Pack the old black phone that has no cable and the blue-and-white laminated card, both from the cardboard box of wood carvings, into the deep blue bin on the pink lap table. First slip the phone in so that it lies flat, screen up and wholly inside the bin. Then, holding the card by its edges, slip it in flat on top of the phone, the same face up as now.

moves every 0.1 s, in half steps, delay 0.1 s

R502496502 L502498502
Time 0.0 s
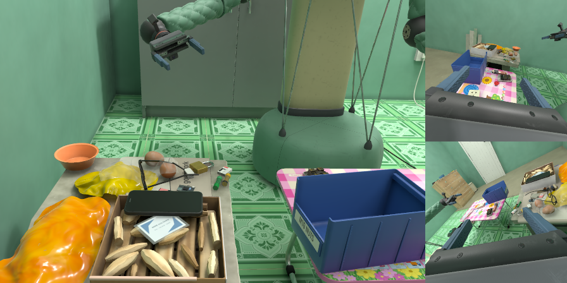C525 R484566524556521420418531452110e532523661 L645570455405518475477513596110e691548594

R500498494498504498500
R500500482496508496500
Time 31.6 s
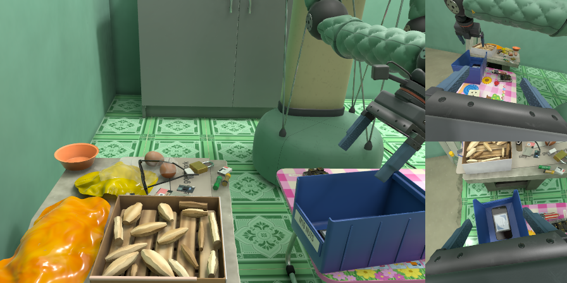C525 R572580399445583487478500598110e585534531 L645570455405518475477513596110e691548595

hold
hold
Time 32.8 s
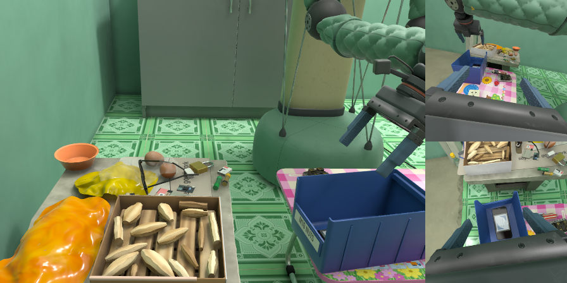C525 R572578399445583487478500598110e585534531 L645570455405518475477513596110e691548595

hold
hold
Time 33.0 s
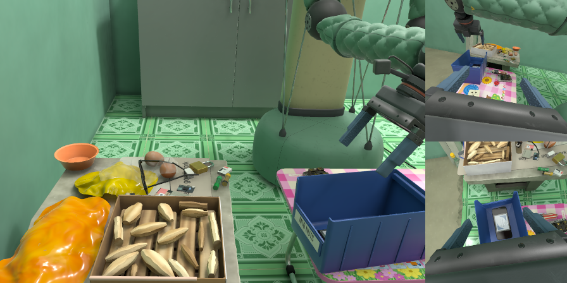C525 R572578399445583487478500598110e585534531 L645570455405518475477513596110e691548595

hold
hold
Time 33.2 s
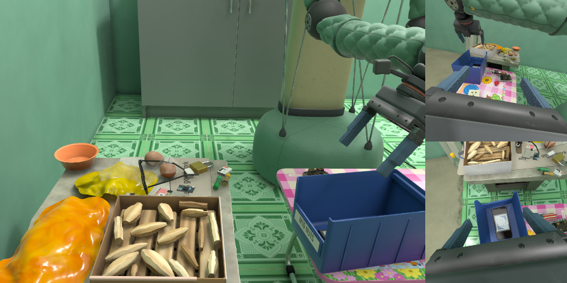C525 R572578399445583487478500598110e585534531 L645570455405518475477513596110e691548595

hold
hold
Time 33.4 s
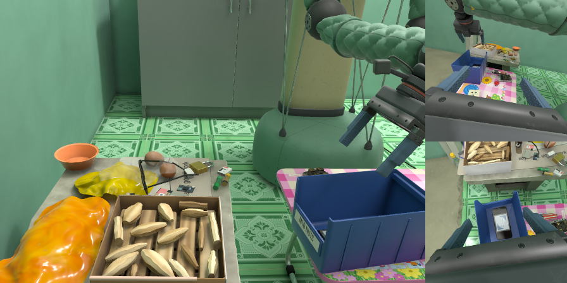C525 R572578399445583487478500598110e585534531 L645570455405518475477513596110e691548595

done
